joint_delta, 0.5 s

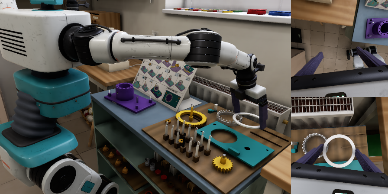R joints 103 73 -122 71 -90 55 28, 523 -618 797, 31 -17 -94, -47 -88 0, 119. L joints -22 128 32 108 125 -84 34, 399 324 1007, 0 0 -100, 0 -100 0, 128. Torso joints 286. Base. Camera -358 -750 1236, 73 55 -41, 61 -79 1

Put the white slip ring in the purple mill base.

R564553540815365626721494 B500500500
